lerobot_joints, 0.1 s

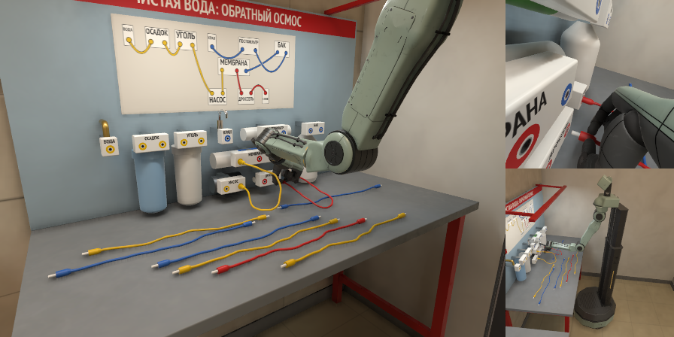R joints 19 19 74 -44 -75 102, 613 -330 52, 33 -20 -92, -34 -94 8, 1, tips 23 40 128, 24 68 131, 8 54 76, -13 52 67. Torso joints 724. Base. Camera -41 609 396, 64 -73 -24, -76 -65 -1
{"j1.pos": 18.7, "j2.pos": 18.7, "j3.pos": 74.4, "j4.pos": -43.6, "j5.pos": -75.4, "j6.pos": 102.3, "grip.pos": 1, "thumb_x.pos": 22.7, "thumb_y.pos": 40.5, "thumb_z.pos": 128.4, "index_x.pos": 24.5, "index_y.pos": 67.7, "index_z.pos": 130.6, "middle_x.pos": 8.4, "middle_y.pos": 54.3, "middle_z.pos": 75.6, "ring_x.pos": -13.4, "ring_y.pos": 52.1, "ring_z.pos": 67.0, "t1.pos": 723.9, "forward.pos": 0.0, "left.pos": 0.0, "turn_left.pos": 0.0}

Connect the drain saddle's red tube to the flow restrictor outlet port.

{"j1.pos": 18.6, "j2.pos": 19.4, "j3.pos": 73.6, "j4.pos": -43.6, "j5.pos": -75.5, "j6.pos": 102.4, "grip.pos": 0, "thumb_x.pos": 22.9, "thumb_y.pos": 45.9, "thumb_z.pos": 126.1, "index_x.pos": 25.5, "index_y.pos": 61.6, "index_z.pos": 127.5, "middle_x.pos": 8.4, "middle_y.pos": 53.9, "middle_z.pos": 75.9, "ring_x.pos": -13.3, "ring_y.pos": 51.8, "ring_z.pos": 67.3, "t1.pos": 723.9, "forward.pos": 0.1, "left.pos": 0.0, "turn_left.pos": 0.0}
